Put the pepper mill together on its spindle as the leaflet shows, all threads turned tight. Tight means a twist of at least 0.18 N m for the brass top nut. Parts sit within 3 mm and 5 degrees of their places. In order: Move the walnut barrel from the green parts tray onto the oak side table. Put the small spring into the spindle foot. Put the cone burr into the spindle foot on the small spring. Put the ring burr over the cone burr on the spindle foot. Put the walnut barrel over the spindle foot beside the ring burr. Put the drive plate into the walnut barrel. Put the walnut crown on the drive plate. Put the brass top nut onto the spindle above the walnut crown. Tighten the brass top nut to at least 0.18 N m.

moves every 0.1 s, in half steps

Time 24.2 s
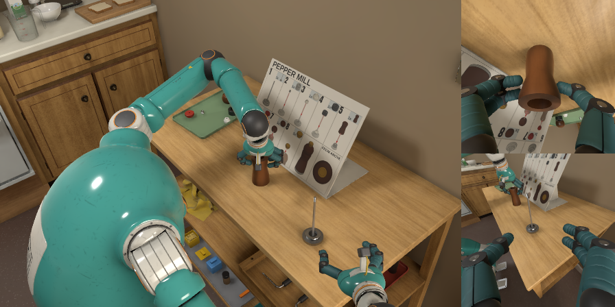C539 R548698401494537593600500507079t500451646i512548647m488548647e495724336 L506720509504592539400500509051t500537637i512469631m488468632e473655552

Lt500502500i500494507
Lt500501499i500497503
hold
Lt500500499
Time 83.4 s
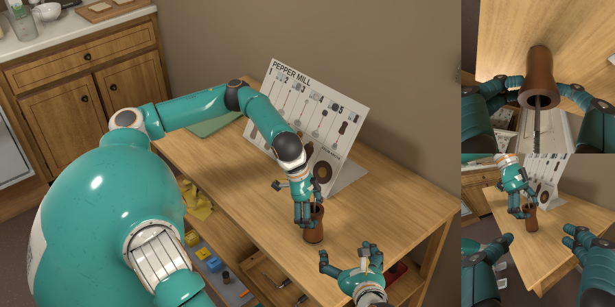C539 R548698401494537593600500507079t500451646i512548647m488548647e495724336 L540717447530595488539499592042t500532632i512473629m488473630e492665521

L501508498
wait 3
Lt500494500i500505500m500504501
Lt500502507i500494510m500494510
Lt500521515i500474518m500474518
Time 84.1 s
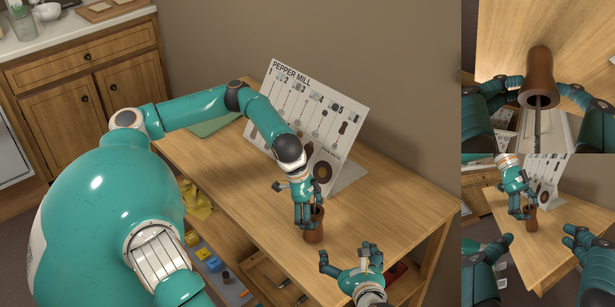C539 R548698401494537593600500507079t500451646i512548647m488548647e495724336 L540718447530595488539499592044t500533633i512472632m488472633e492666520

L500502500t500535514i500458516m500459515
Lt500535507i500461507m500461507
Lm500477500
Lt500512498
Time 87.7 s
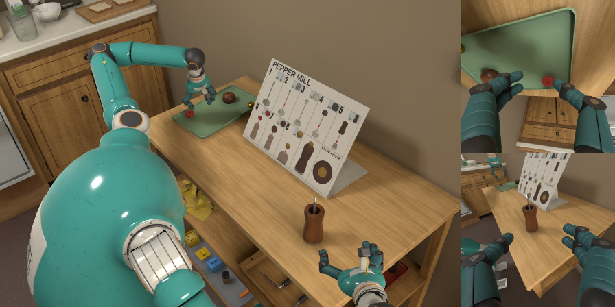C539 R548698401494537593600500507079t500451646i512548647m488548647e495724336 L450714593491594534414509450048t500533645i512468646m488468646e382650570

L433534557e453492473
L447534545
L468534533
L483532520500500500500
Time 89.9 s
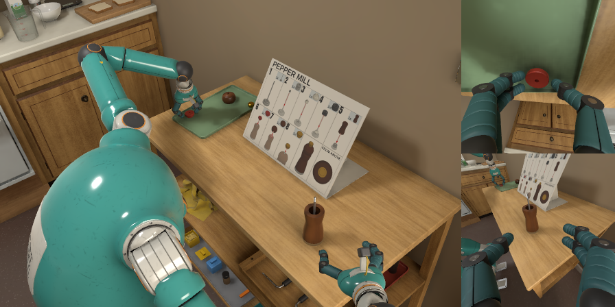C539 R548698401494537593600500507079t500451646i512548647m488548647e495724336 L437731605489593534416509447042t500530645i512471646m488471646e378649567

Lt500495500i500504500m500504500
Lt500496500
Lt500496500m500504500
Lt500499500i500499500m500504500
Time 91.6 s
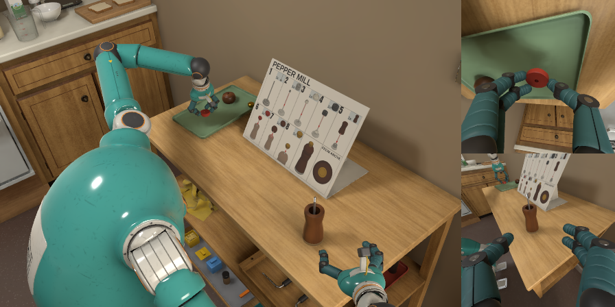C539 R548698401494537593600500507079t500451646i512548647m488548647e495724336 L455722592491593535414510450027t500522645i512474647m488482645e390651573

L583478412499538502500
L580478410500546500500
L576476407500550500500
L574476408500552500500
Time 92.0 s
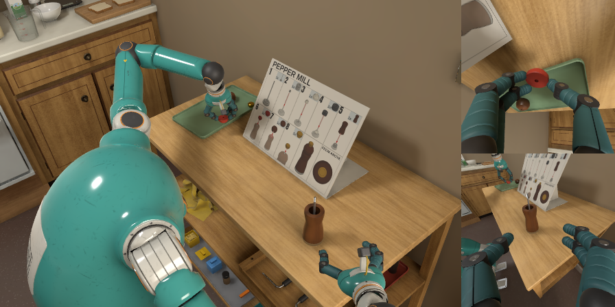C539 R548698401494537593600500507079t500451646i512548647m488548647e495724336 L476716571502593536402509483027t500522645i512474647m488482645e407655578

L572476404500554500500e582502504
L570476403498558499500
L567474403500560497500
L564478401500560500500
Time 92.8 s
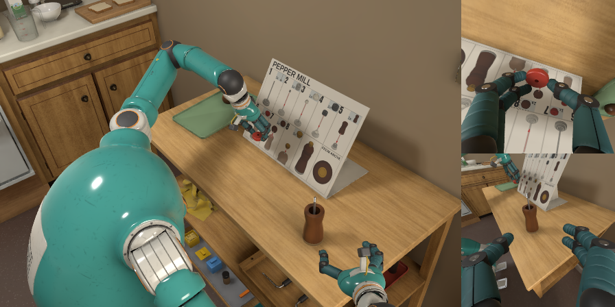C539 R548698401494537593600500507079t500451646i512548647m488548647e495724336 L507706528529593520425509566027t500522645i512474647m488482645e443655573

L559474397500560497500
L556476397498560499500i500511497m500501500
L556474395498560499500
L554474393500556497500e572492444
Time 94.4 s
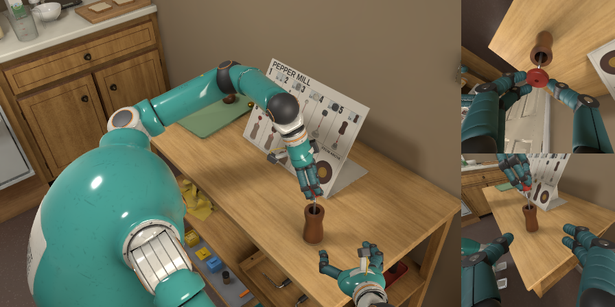C539 R548698401494537593600500507079t500451646i512548647m488548647e495724336 L540690448533593486515509598027t500523645i512474647m488483645e489650521

L501500498
hold
hold
L499502502498500499500
L500506503495500496500
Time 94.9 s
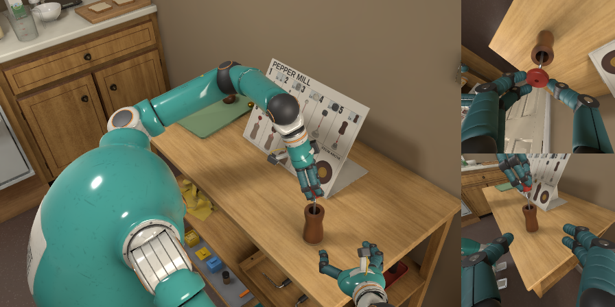C539 R548698401494537593600500507079t500451646i512548647m488548647e495724336 L540690447533593485515510598027t500523645i512474647m488483645e489650521

L502508504492500497500
L500508503
L500508500
L500508500
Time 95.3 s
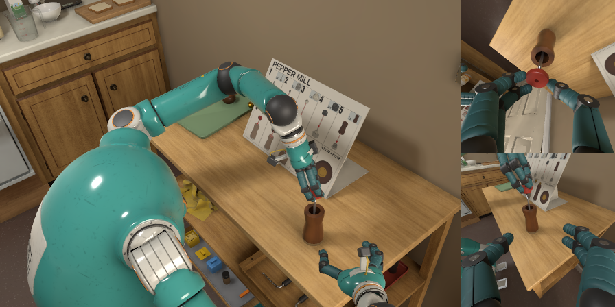C539 R548698401494537593600500507079t500451646i512548647m488548647e495724336 L540692448535592482515513598027t500523645i512474647m488483645e489652524

L500508500
L500508500
L500510500
L500510500
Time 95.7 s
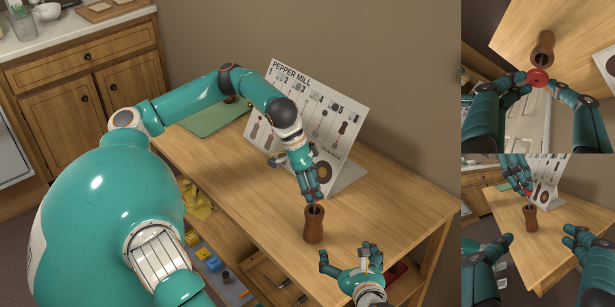C539 R548698401494537593600500507079t500451646i512548647m488548647e495724336 L540694448535592482515513598027t500523645i512474647m488483645e489653524

L500506500
hold
hold
L500510500
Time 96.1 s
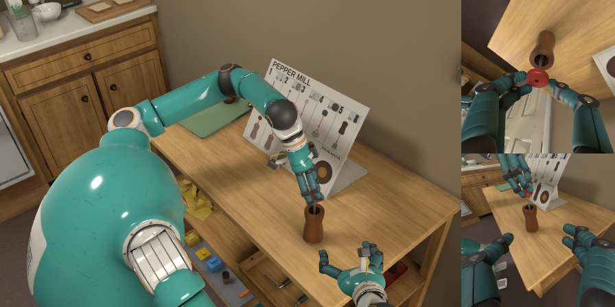C539 R548698401494537593600500507079t500451646i512548647m488548647e495724336 L540695448535592482515513598027t500523645i512474647m488483645e489654524

L500520500
L500530500
L500536500
L500534500
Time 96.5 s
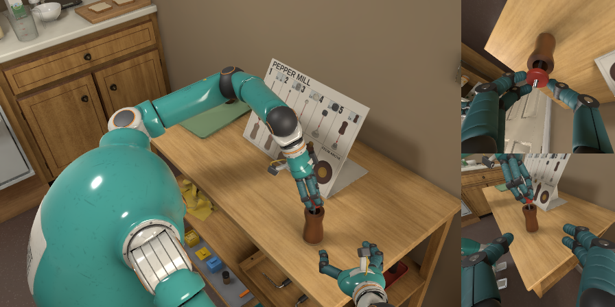C539 R548698401494537593600500507079t500451646i512548647m488548647e495724336 L540699448535592482515513598027t500523645i512474647m488483645e490657525

L498526499e499506504
L500520500
L500512500
L500508500
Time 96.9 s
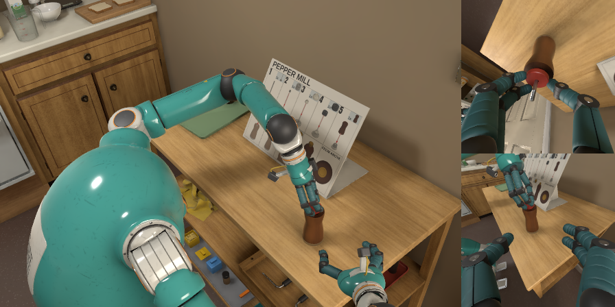C539 R548698401494537593600500507079t500451646i512548647m488548647e495724336 L540705448535592483515513598027t500523645i512474647m488483645e490658525

hold
hold
Lt500497500i500506499
Lt500501500i500501500
Lt500502500i500498500m500498500
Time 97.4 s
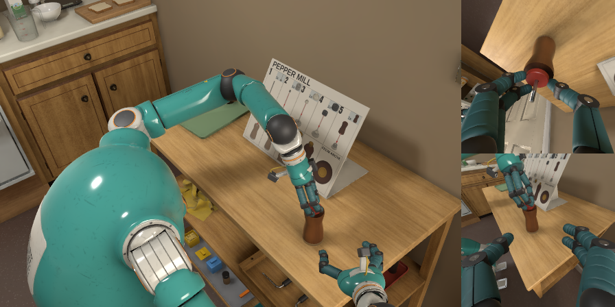C539 R548698401494537593600500507079t500451646i512548647m488548647e495724336 L540705448535592483515513598028t500523645i512474647m488483645e490659525

L500502500t500503500i500497500m500497500
Lt500503500i500496500m500495500
Lt500508500i500493500m500488501
Lt500516500i500485499m500480501
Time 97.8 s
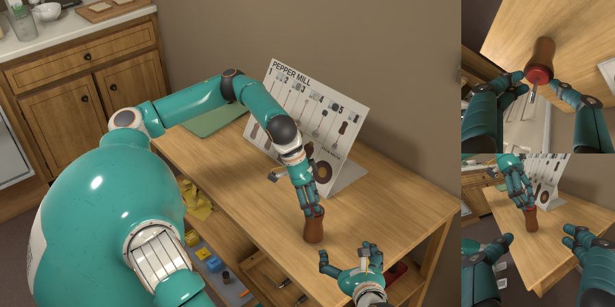C539 R548698401494537593600500507079t500451646i512548647m488548647e495724336 L540705448535592483515513598037t500528645i512470647m488478645e490659525

Lt500515500i500488499m500481501
Li500492500
hold
Lm500497500
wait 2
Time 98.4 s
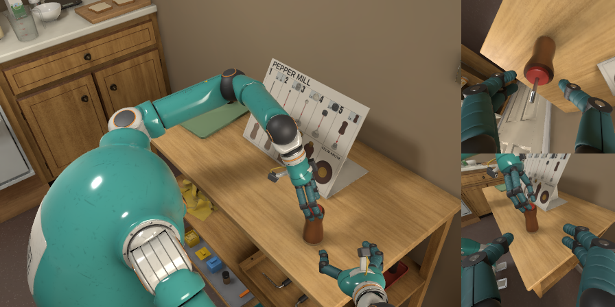C539 R548698401494537593600500507079t500451646i512548647m488548647e495724336 L540705448535592483515513598067t500542645i512458647m488459646e490659525

hold
L500498500
hold
L497490500
L490474503
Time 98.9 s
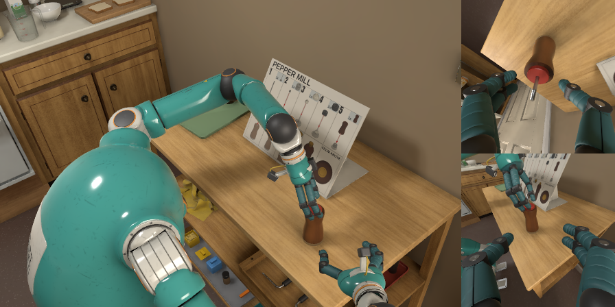C539 R548698401494537593600500507079t500451646i512548647m488548647e495724336 L540704448535592482515513598067t500542645i512458647m488459646e490658525

L480462517
L469456545
L461462576
L458474603500500500500e450492595
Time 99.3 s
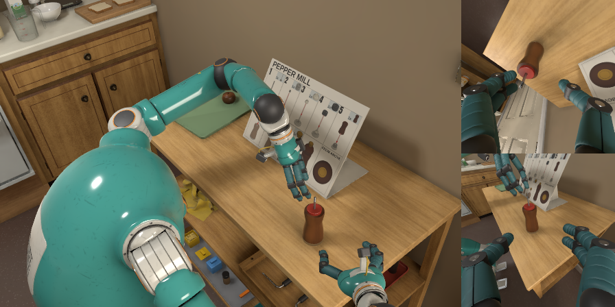C539 R548698401494537593600500507079t500451646i512548647m488548647e495724336 L534696457535592482515513598067t500542645i512458647m488459646e485654534

L458488616503494500500e438494601
L458494621506486499500e431492593
L457496618508478499500e429488579
L457500618512472501500
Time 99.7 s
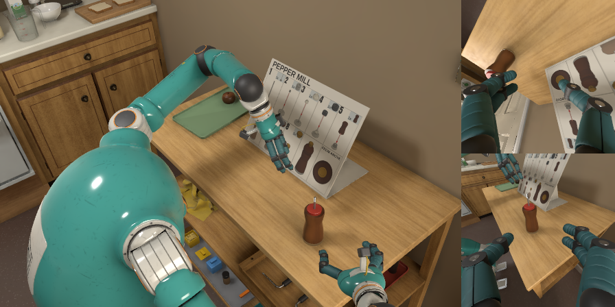C539 R548698401494537593600500507079t500451646i512548647m488548647e495724336 L523694485538592490503509600067t500542645i512458647m488459646e470653555

L458502616512470501500
L459502619513468500500
L459504619512466501500
L460504617507466500500e411496549
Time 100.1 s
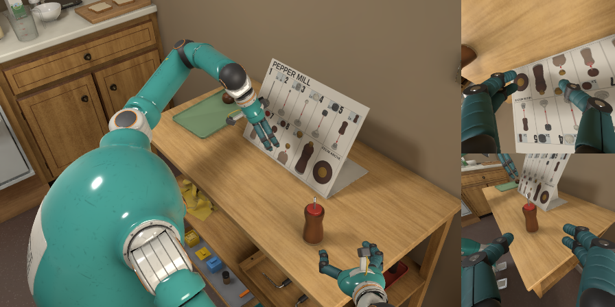C539 R548698401494537593600500507079t500451646i512548647m488548647e495724336 L513694512539592507479501598067t500542645i512458647m488459646e453652567

L460504617504466501500e401494546
L460504620502466501500
L462504619502466501500
L462506619502466501500
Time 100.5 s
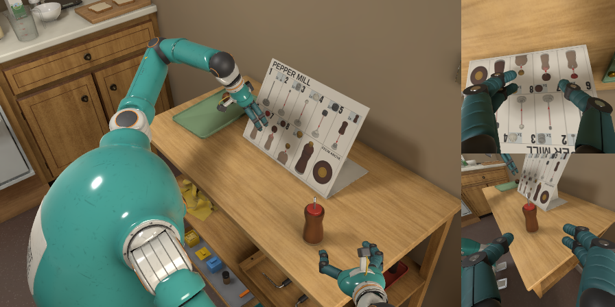C539 R548698401494537593600500507079t500451646i512548647m488548647e495724336 L503695538535592517455500589067t500542645i512458647m488459646e431652576

L460506617500466500500
L460506617500466500500
L460506620502466501500
L460508620502466501500
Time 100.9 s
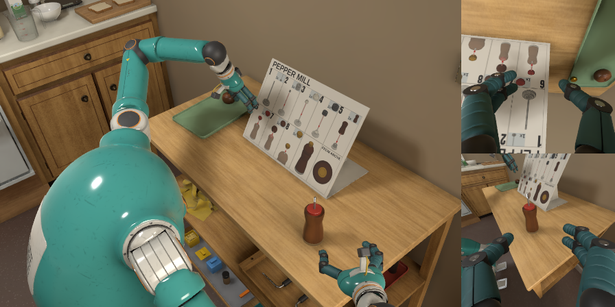C539 R548698401494537593600500507079t500451646i512548647m488548647e495724336 L495696560530592525436500577067t500542645i512458647m488459646e411653578

L462510619500468500500
L462510619501470498500
L460510620503472500500
L460514620502472501500
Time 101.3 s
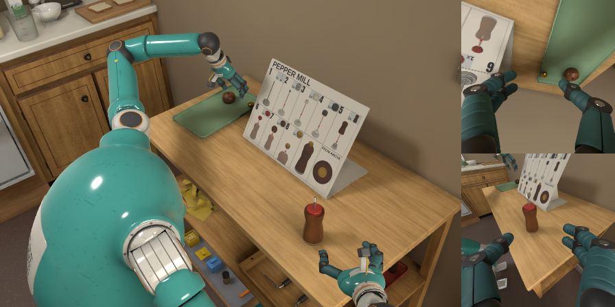C539 R548698401494537593600500507079t500451646i512548647m488548647e495724336 L484699590523592532419500558067t500542645i512458647m488459646e398652576

L463518617500474500500
L463522620501476498500
L467532615501480498500e490508500
L474544605500486500500
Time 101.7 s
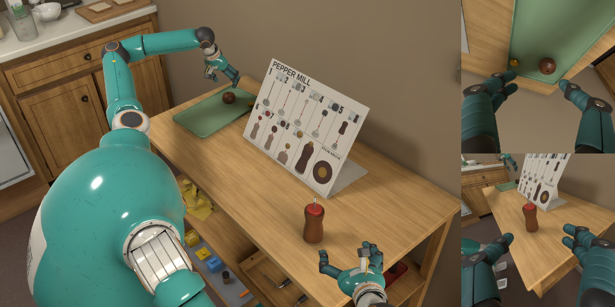C539 R548698401494537593600500507079t500451646i512548647m488548647e495724336 L475705615518592535410501544067t500542645i512458647m488459646e394652575

L487554585
L497564558
L507560535503500500500
L507548520
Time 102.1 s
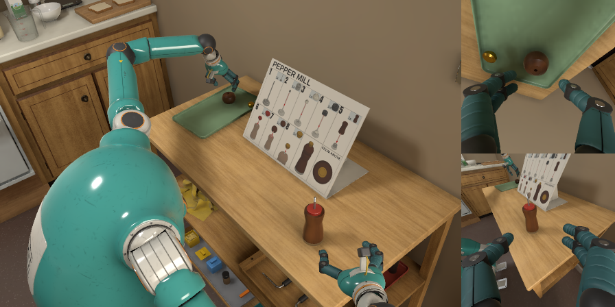C539 R548698401494537593600500507079t500451646i512548647m488548647e495724336 L474717626517592535410500543067t500542645i512458647m488459646e397654576

L506532509
L502514504
hold
hold
L503506500
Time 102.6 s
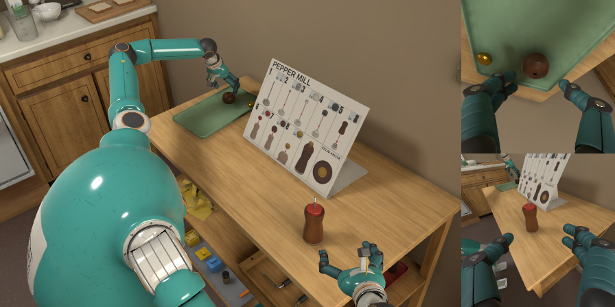C539 R548698401494537593600500507079t500451646i512548647m488548647e495724336 L475720627517592536410500543067t500542645i512458647m488459646e398654577

L504516498
L504524498
L503528500
L502528501
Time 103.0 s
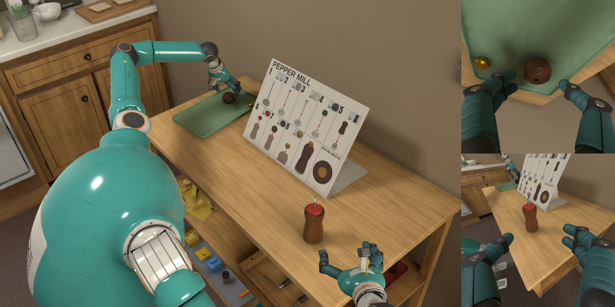C539 R548698401494537593600500507079t500451646i512548647m488548647e495724336 L475725627517592536410500543067t500542645i512458647m488459646e400655577

L500526500
L503522500
L500518500
L500514500
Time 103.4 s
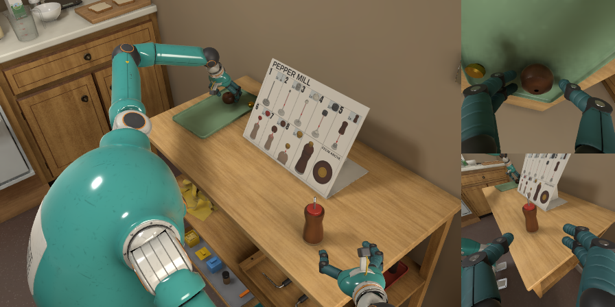C539 R548698401494537593600500507079t500451646i512548647m488548647e495724336 L476730627517592536410500543067t500542645i512458647m488459646e401656577

L500510500
hold
L500502500
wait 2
Lt500496500i500504500m500504500
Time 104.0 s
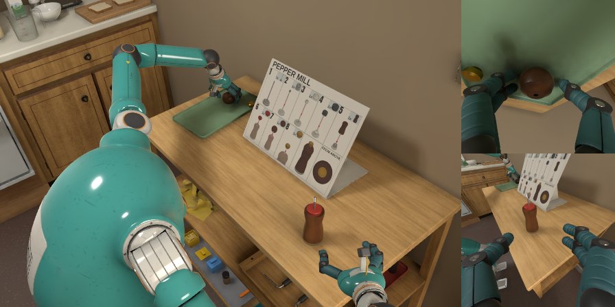C539 R548698401494537593600500507079t500451646i512548647m488548647e495724336 L476731627517592536410500543067t500542645i512458647m488459646e401656578

Lt500489500i500512500m500512500
Lt500493500i500507500m500507500
Lt500496500i500503500m500503500
Lt500492499i500505499m500506499
Lt500487497i500508498m500510498
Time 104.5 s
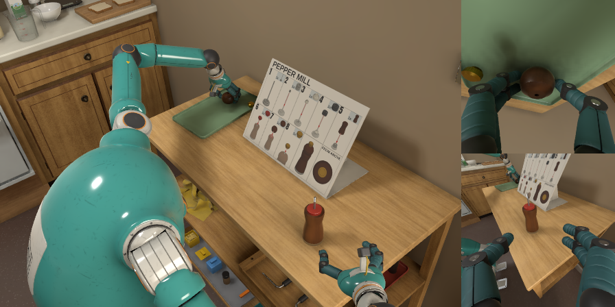C539 R548698401494537593600500507079t500451646i512548647m488548647e495724336 L476731627517592536410500543051t500534645i512466647m488465646e401656578

L500496500i500509498
L501482498t500487497i500510498m500513498
L500464493
L501448468
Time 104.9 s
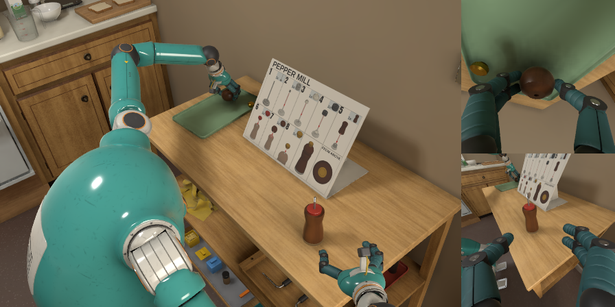C539 R548698401494537593600500507079t500451646i512548647m488548647e495724336 L476726626517592536410500543050t500533645i512467646m488466646e400655577

L504440438m500512498
L507438410500502500500
L510444396499506502500
L514450388499516502500
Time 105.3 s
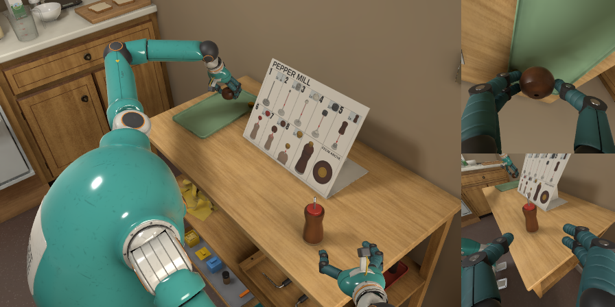C539 R548698401494537593600500507079t500451646i512548647m488548647e495724336 L478713606518592535411500546050t500533645i512467646m488466646e395653575

L516456385500524500500
L518460382500528500500
L522462380499532502500
L527468380499534502500
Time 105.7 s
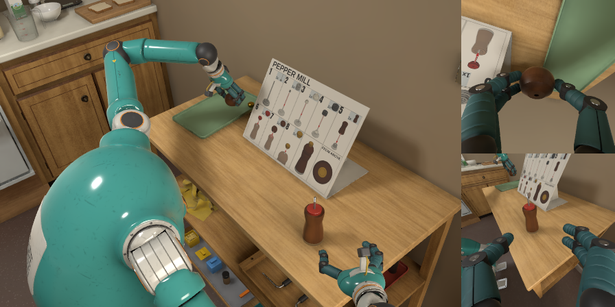C539 R548698401494537593600500507079t500451646i512548647m488548647e495724336 L484704581525592531423499564050t500533645i512467646m488466646e395652575

L530470383499536502500
L531470381499540502500
L530472383500540500500
L533474382500540500500e570498507
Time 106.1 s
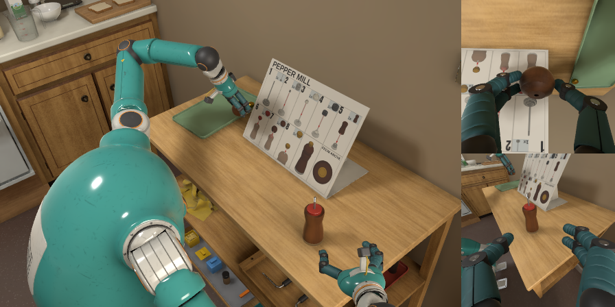C539 R548698401494537593600500507079t500451646i512548647m488548647e495724336 L490699558532592524442499581050t500533645i512467646m488466646e406653577

L534474383497542500500e579494501
L536474382498544499500e586490494
L536480385500542500500e594492490
L538478386500542500500e600492482
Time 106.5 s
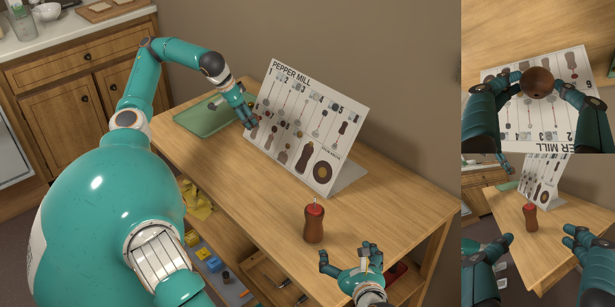C539 R548698401494537593600500507079t500451646i512548647m488548647e495724336 L499694533538592513470499595050t500533645i512467646m488466646e425651577

L539480384499542502500e605492473
L540480385497540500500e602490464
L540482385498540499500e598492458
L543484385498538499500e598492448
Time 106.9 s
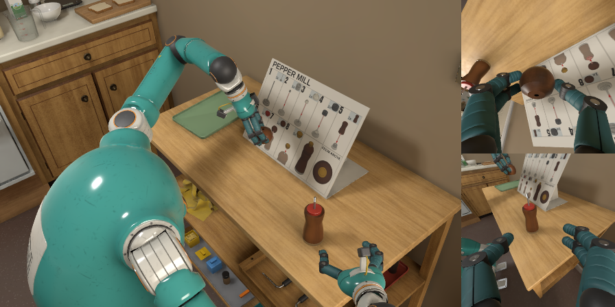C539 R548698401494537593600500507079t500451646i512548647m488548647e495724336 L510689504539592499504499600050t500533645i512467646m488466646e447649569

L546484385498536499500e598494438
L548488389500534500500e590494432
L549490387498532499500e586494422
L552494387498530499500e578496418
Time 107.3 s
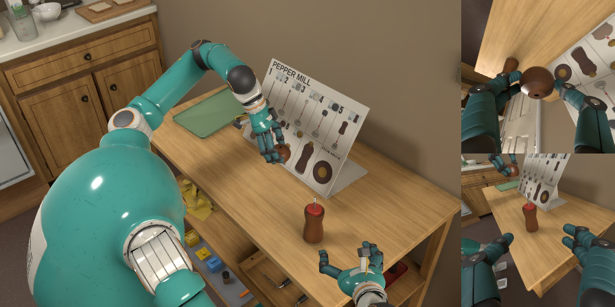C539 R548698401494537593600500507079t500451646i512548647m488548647e495724336 L521687479537592489529500596050t500533645i512467646m488466646e468647554

L556496392498526499500
L558502396498518499500
L554506403500510497500
L548508419
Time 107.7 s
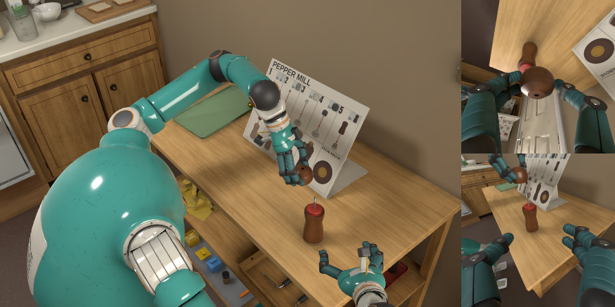C539 R548698401494537593600500507079t500451646i512548647m488548647e495724336 L532687460536592485540500592050t500533645i512467646m488466646e483648535

L538508436498500499500
L527510453
L517510468
L509506484
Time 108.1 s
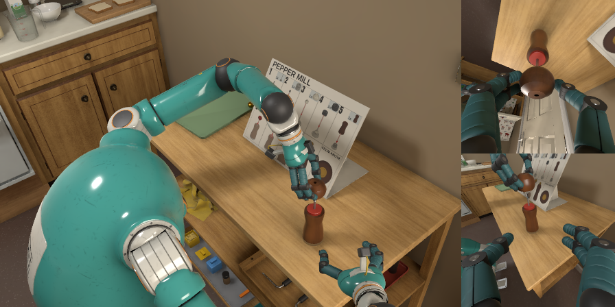C539 R548698401494537593600500507079t500451646i512548647m488548647e495724336 L539689448536592484540500592050t500533645i512467646m488466646e488649524

L502502497
hold
hold
L500500500
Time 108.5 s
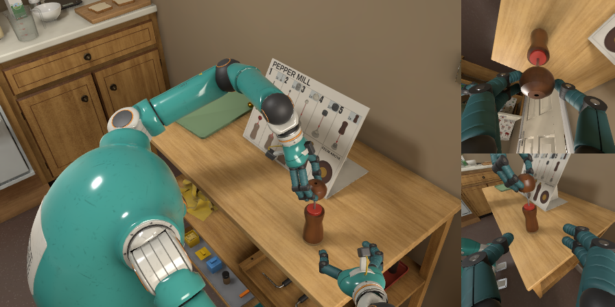C539 R548698401494537593600500507079t500451646i512548647m488548647e495724336 L539689448537592484540500592050t500533645i512467646m488466646e488649523

L500504500e498496503
L500508500498500499500
L500508500
L498508499500500497500
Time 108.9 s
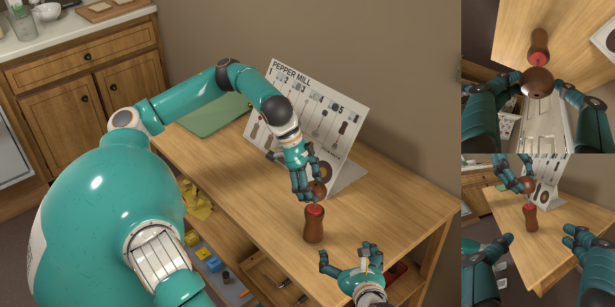C539 R548698401494537593600500507079t500451646i512548647m488548647e495724336 L539691448537591484540500592050t500533645i512467646m488466646e488649524

L498508499500500497500
L499510502
L499510502
L500508500
